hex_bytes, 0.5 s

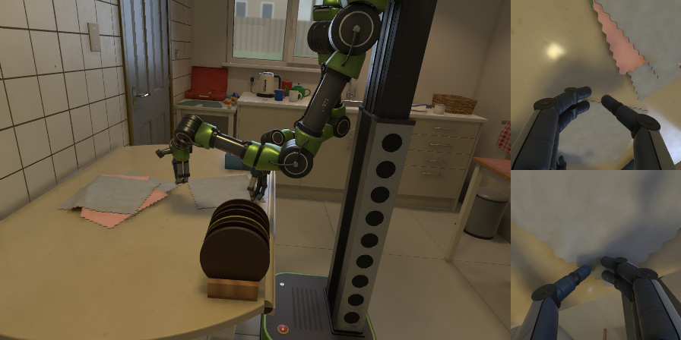R 35 546 1114, -8 98 -15, 51 17 84, 14, tips 0 -16 146, 12 15 147, -12 15 147. L -248 459 1050, -9 98 15, -52 -17 84, 14, tips 0 16 146, 12 -15 147, -12 -16 146. Base. Camera 1342, 2 36 93, 100 -6 0

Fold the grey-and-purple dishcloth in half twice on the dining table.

8507F96E57DD8007708D08007218018008DB7F88008E67FB6728A988586C7F38818E08008DC802800727800800730801800800800
